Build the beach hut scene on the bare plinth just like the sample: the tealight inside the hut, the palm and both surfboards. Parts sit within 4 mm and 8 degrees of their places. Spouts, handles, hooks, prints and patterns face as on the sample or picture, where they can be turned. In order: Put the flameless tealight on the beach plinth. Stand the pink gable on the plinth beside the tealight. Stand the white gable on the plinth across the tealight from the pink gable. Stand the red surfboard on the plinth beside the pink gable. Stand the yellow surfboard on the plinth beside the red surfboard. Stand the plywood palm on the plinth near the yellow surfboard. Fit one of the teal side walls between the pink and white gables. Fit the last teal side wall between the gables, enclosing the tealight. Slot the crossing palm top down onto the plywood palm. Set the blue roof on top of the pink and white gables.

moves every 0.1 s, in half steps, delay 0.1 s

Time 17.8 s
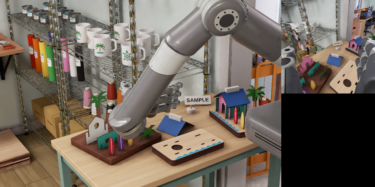C522 R504642609525507597596514474152t500408676i530590678m500590678r470590678e546559528

hold
Ri500503499r500503499
Ri500513494r500513494
Ri500520490r500520490
Ri500528483r500528483
Ri500521485r500521485
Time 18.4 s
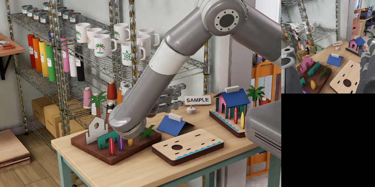C522 R504642609525507597596514474152t500408676i530611668m500590678r470611668e546559528

Ri500511491r500511491
Ri500505496r500505496
hold
Rt500501500i500507494m500499500r500507494
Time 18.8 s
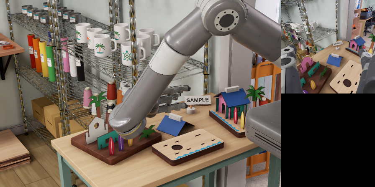C522 R504642609525507597596514474152t500407676i530621661m500590678r470621661e546559528

R502500501500502500500t500509500m500491500
R502500504497504500500t500512500m500488500
R503498512495508504500t500511499m500489499
R507498520492514504500t500509499m500490499
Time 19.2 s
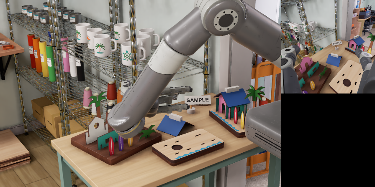C522 R505642610528509596595514471136t500419676i530625657m500578678r470625657e546559529

R511498528488522506500t500507500m500489500
R512498534486526509500t500507500m500488500
R514498538486528509500t500507500m500488500
R515498536484528511500t500507500m500488500
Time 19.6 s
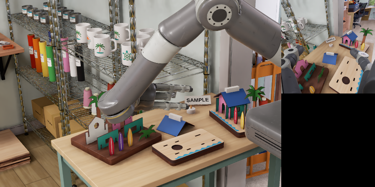C522 R508642618547522586585516450111t500428676i530625657m500562678r470625657e544558538

R515496536485528514500t500508500m500488500
R514496538486528515500t500508499m500488500
R516498539486526515500t500509500m500488500
R516498539486526515500t500509500m500488500
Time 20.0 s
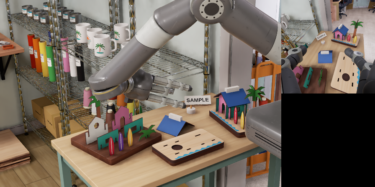C522 R511642625559535573572518433091t500436676i530625657m500550678r470625657e543556548

R515496536485526516500t500510500m500488500
R515496536487528518500t500510500m500495500
R517496538488528519500t500510500m500495500
R517498540488526519500t500510500m500496500
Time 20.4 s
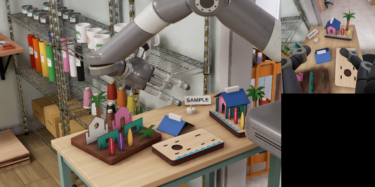C522 R515642634567551553552519416068t500448676i530625657m500539678r470625657e544554560

R517498540488526519500t500511500
R518496539489526522500t500512500
R517496538490526523500t500503499i500499500m500494499r500499500
R518496536492526521500t500510498i500497503m500482496r500497503
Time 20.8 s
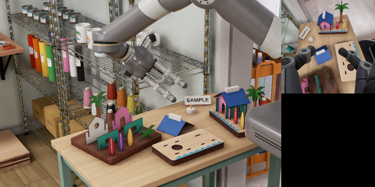C522 R519641641568564537533519407055t500457676i530624658m500536678r470624658e547551570

R517498538492526521500t500503499i500500499m500497499r500500499
R518498539493526522500t500503500m500506501
R518498539495524524500i500501499r500501499
R520498537495524524500i500503497r500503497
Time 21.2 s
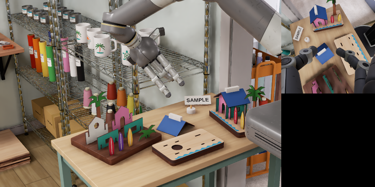C522 R522641649561576520511517402050t500461675i530620661m500534678r470620661e551549580

R518498536495526524500i500503497r500503497
R520498537496526525500i500505496r500505496
R520498537498526523500
R521496536498526523500i500505496r500505496
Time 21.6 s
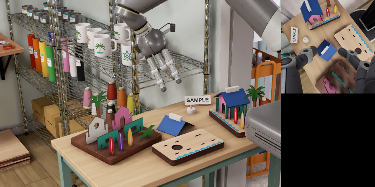C522 R527641658548588505485514402052t500461675i530623659m500536678r470623659e557546588

R520498537500526523500i500504497r500504497
R520498537500526523500i500502498r500502498
R519498534500526523500
R521498536503526522500
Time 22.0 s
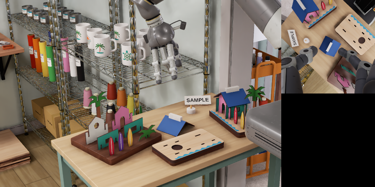C522 R530641665534594498466510407052t500461675i530624658m500536678r470624658e564543594

R521500536503526522500e527486510
R519498534503526522500
R519500534506526522500
R521500536507526520500
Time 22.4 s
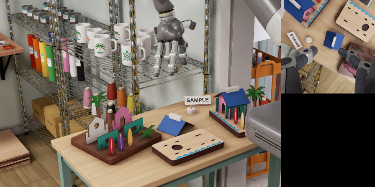C522 R534641673518598495446506416052t500461675i530623659m500536678r470623659e570540596

R521502536508528519500
R519510534508528519500
R519528534510526517500
R518546533510526517500
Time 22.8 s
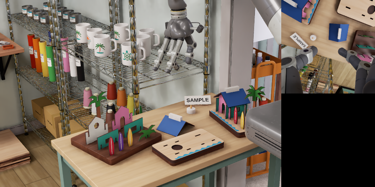C522 R538646682502600500427501432052t500461675i530623659m500536678r470623659e575538599

R519562532511528516500
R519574532512528514500
R519580532512526514500e490516520
R518582533513526512500
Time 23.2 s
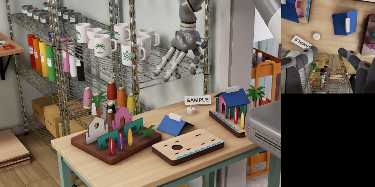C522 R542660688493599508415498447052t500461675i530623659m500536678r470623659e574540603

R518582533514528511500
R519582532514528511500
R517580530516528509500
R517580530515528506500
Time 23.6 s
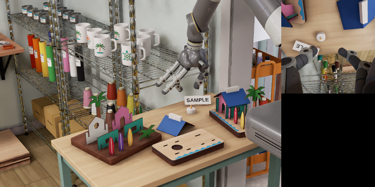C522 R546678696489597520406496467052t500461675i530623659m500536678r470623659e571546609

R514574528514524505500
R512566524512520504500
R510548517510516503500e482528517
R504528508507510500500
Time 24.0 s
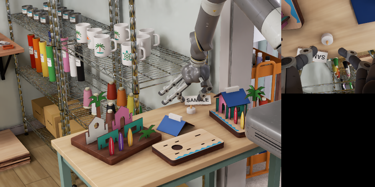C522 R549692702490595530402495483052t500461675i530623659m500536678r470623659e568554615

R499512502
R500506500
hold
hold
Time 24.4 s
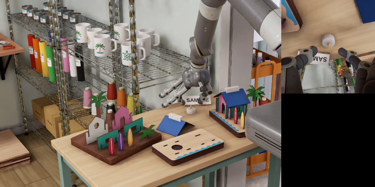C522 R549693703491595531401495484052t500461675i530623659m500536678r470623659e567555615

hold
hold
hold
R498504499
R497510498
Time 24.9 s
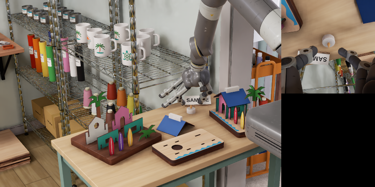C522 R548694702491594531401495484052t500461675i530623659m500536678r470623659e567555615

R498512499
R498510499
R498510499502500501500
R498510499
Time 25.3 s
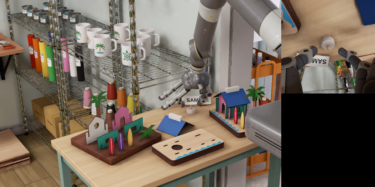C522 R548696702490594532401495484052t500461675i530623659m500536678r470623659e567556617

R498510499
R500510500
R501510498
R501510498
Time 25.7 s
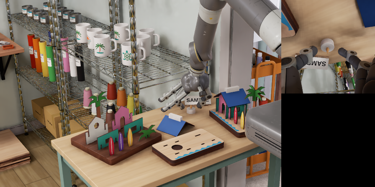C522 R548698702490594532401495484052t500461675i530623659m500536678r470623659e567557618

R500510500
R500510500
hold
hold
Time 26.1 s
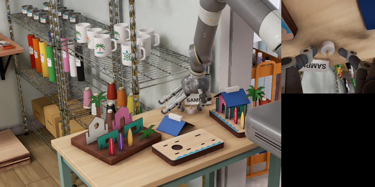C522 R548700702490594532401495484052t500461675i530623659m500536678r470623659e567558619

R500500500i500502498m500499500r500502498
R500502500499500502500t500504500m500495500
R502504501
Rt500504500m500495500
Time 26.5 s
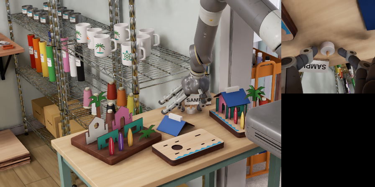C522 R548701702490594532401494484046t500463675i530622659m500533678r470622659e567558620

Rt500504500m500496500
Rt500504500m500496500
Rt500504500m500496500
Rt500504500m500496500
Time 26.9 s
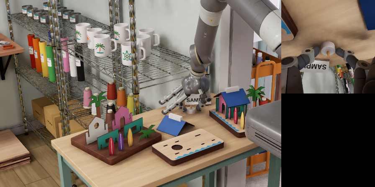C522 R548701702490594531401495484038t500467675i530622659m500528678r470622659e567558620

Rt500504500m500496500
Rt500504500m500496500
Rt500499500m500500501
Rt500502500i500502498m500496499r500502498
R499502502t500505499i500499501m500491497r500498501
Rt500507498i500494505m500488496r500494505
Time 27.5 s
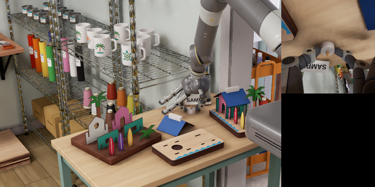C522 R548701702490594531401495484032t500469676i530621660m500524678r470620661e567558620

Ri500492507r500492506
R500496500t500508498i500491507r500494504
R498486499i500492505r500496503
R500468497t500505499i500495503m500493498r500499500
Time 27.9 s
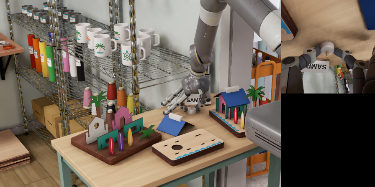C522 R548700702490594531401495484031t500470675i530612667m500524678r470608670e567558619

R499450492t500503500i500499500m500496499r500503498
R493436472500502500500i500506496r500505497
R488432453500506500500i500509494r500501499
R483442432498508499500t500504499r500503498e479458417
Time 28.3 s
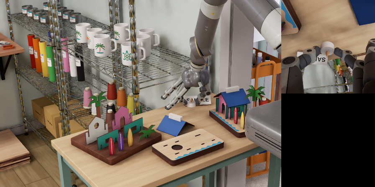C522 R547688698489594532401494485032t500469676i530607671m500524678r470612668e568549609

R479460417498508499500t500505498m500494498r500503498
R475478409501508498500t500506498i500501499m500493498r500504497
R476490405501508498500i500499501m500491497r500499500
R475498404498510499500t500506498i500498501m500490497r500497502
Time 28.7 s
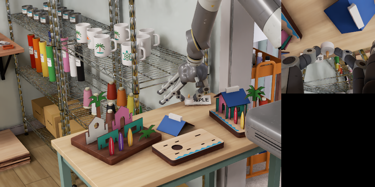C522 R542681679492594533401494491031t500470675i530610669m500524678r470611668e564541591

R473500405498510499500t500507498i500499501m500489496r500494504
R475502406498508499500r500493504
R476502405498508499500i500497502m500489497r500496502e476498412
R475500404498510499500i500498501r500497501e476504405
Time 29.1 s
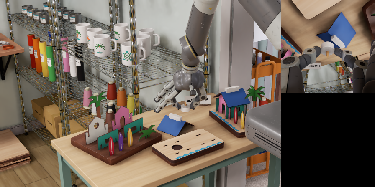C522 R537680658494594532400494498030t500470675i530609670m500524677r470604672e560539573

R472502404501510498500r500496502
R473506405501508498500i500498501r500495503
R476512405498508499500i500496502r500494503
R479526407498508499500
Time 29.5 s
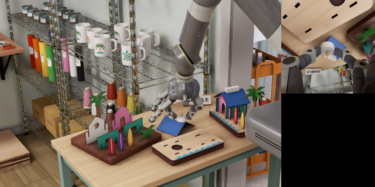C522 R531681637497594533400494505030t500470675i530606671m500524678r470600674e557541552

R480538413500508500500i500496502r500498501
R483546430500506500500i500496502r500498501
R487544448498504499500
R493532470i500496502r500499500
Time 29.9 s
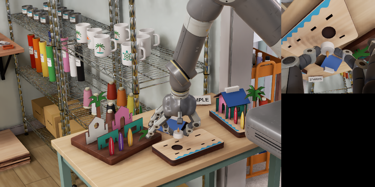C522 R527691618499594533401495512030t500470675i530600674m500524678r470596676e553547540

R495518486t500506499m500491498r500499500
R498508496499500502500t500503499m500495498r500500499
Rt500502500i500502498m500496499r500505497
Ri500505497r500508496
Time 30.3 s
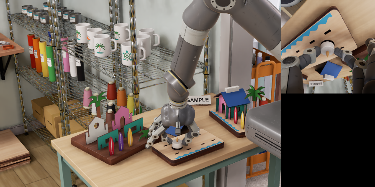C522 R526694616499594533401495512031t500470675i530598675m500525678r470596675e551548541

Ri500507496r500509496
Rt500503499i500506497r500507497
hold
R500502503t500504499i500503498m500495499r500502499
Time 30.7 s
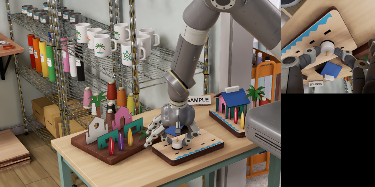C522 R526693616499594533401495512032t500469676i530605671m500525678r470606671e552548541

R499504504498500499500
R499506504
hold
R500502500
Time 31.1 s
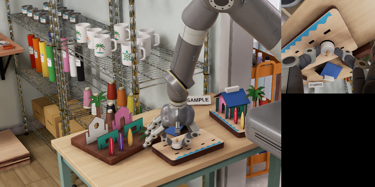C522 R526695617499595532401495512032t500470676i530607670m500525678r470606671e551549542

R500504500
hold
R500502500
hold
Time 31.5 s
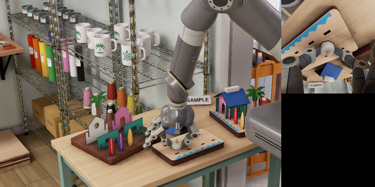C522 R526695617499595532401495512032t500470675i530607670m500525678r470606671e550549542

Rt500504499i500499501m500493498
Rt500505499i500497502m500492498r500498501
Rt500504499m500493498
Rt500501500i500499500m500498500r500499500
R500500500t500499500i500502499m500501500r500501499
Rt500497500m500502500r500502499
R501498498t500496500i500502499m500503500
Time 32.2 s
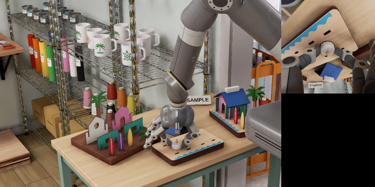C522 R526695617499595532401496512033t500469676i530606671m500526679r470605671e550549542

R503494500t500495500m500504500
R502488501t500492500i500509494m500510499r500509494e504498488
R500478500t500495500i500513491r500513491e510494480
R498468499i500513490r500514490
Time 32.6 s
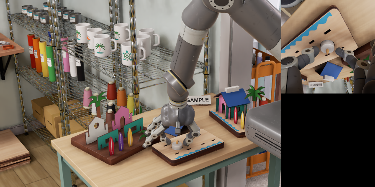C522 R526693617499595532401495512046t500463676i530611667m500533678r470611668e552548540

R500462500i500509493m500502500r500509492
R502464501i500506495r500505495
R500474500r500503497
R500486500r500503498
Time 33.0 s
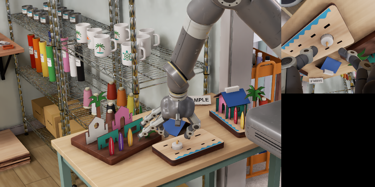C522 R526685617499595532401495512051t500462676i530624658m500536678r470623658e556545537

R499494502i500501499
hold
hold
hold
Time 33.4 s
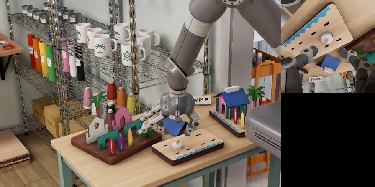C522 R526684617499595532401495512051t500462676i530624657m500536678r470625657e557545536

R498494503497502500500t500508500m500492500
R491484508494504501500t500511500m500489500
R480468520490508503500t500511500m500488500
R470452530485514504500t500511500m500489500
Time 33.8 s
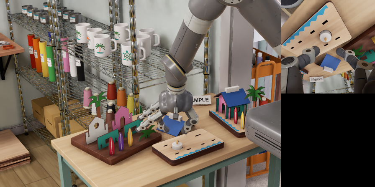C522 R524680619499596528401495515033t500470676i530624657m500527678r470625657e557543539

R460440540479516504500t500502499i500499501m500497499
R454438545475518506500t500502500i500501500m500498500e496492559
R450450550473520510500m500498500e485502566
R450468550474522511500t500504500i500497502m500494499r500498501
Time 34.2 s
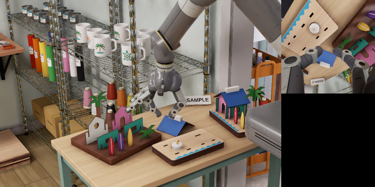C522 R514668628497599511405494530024t500474675i530625656m500522678r470625657e556542551

R448484549476522512500t500501500i500499500m500501500r500500499
R448494549475520514500t500502499i500500499m500497499r500499500
R450500550474520515500t500502501i500505496m500500501r500502498
R452502551475522516500t500501500i500505496m500497500r500501500
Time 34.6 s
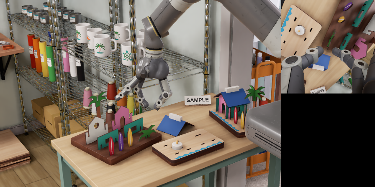C522 R501666640487599491413493548019t500477675i530620661m500519677r470624657e550547568

R451502548477522518500t500504499i500502498m500494498r500498502e482534571
R451502546478520519500t500499500i500503497m500501500r500500501e484536568
R450504547480520520500t500500501e488534569
R451504548480522520500m500504502r500502498e494534568
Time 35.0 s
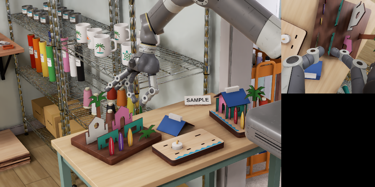C522 R489666650473594478422492562018t500478676i530624658m500519677r470624658e546555584

R452508547480522520500e496538565
R455516544482520521500e497540560
R461532536486518519500e494542551
R470546527490514517500e492542541
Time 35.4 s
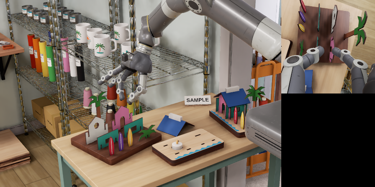C522 R480670659457586471433491574019t500478676i530624657m500520678r470625657e545564597

R480552517494510511500
R490550510498506506500
R497536500
R500518500
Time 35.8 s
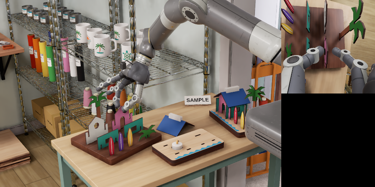C522 R478678661453583471436490576019t500478676i530624657m500520678r470625657e543571602

R501508498
hold
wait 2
R501502498t500506500m500494500
R501506498
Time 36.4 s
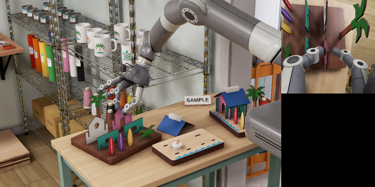C522 R478679661453583471436490576019t500478676i530624657m500520678r470625657e543572602

Rt500506500m500494500
Rt500506500m500494500
Rt500506500m500494500
Rt500506500m500494500
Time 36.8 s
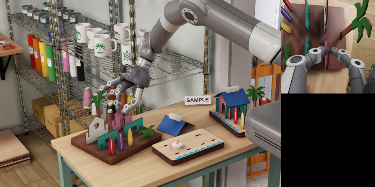C522 R478680660453583471436490576002t500486676i530624657m500512679r470625657e543572602

Rt500502499m500498499
Rt500510495i500497503m500484492r500496503
Rt500519490i500493506m500470483r500494505
Rt500525486i500493506m500462476r500492506
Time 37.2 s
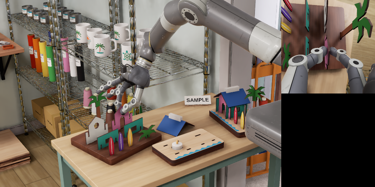C522 R478680660453583471436490576000t500488676i530622659m500510678r470621659e543572602

Ri500492506r500492506
R500498500i500492506r500492506
R500492500i500492506r500492505
R500484500i500492505r500492505
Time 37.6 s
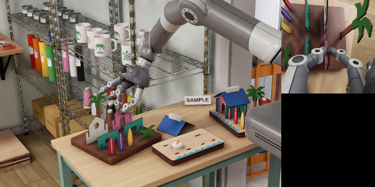C522 R478680660453583471436490576000t500489675i530613666m500509678r470613666e543571602

R501466498i500492505r500492505
R501448498i500493504r500493504
R508434493i500492504r500493504
R516430485500502500500r500494504e519452472
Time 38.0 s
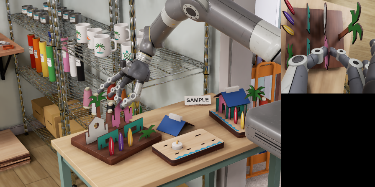C522 R478669660453583472436490576000t500489675i530603673m500509678r470603672e546565599

R533440470500504500500i500494503r500495503e523442460
R549456454500506500500i500494503r500494503e529436454
R563474442500506500500e534434451
R572490434498506499500e537438450
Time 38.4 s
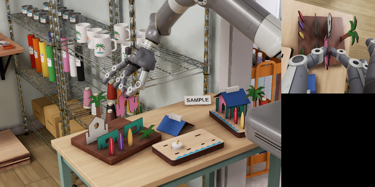C522 R486659652451583474439489579000t500489675i530596676m500509678r470597675e553551589

R574498431498508499500e542442454
R574500431498508499500e546446455
R576500432498506499500e550450457
R576500432498506499500
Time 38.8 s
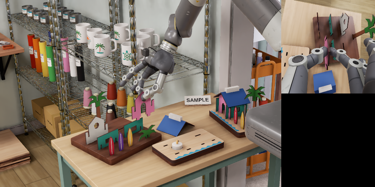C522 R505659635449583477445489583000t500489675i530595676m500509678r470595676e563538579

R576502432500508497500
R573504432500508497500
R570512437498506499500
R565524444498506499500e538478483
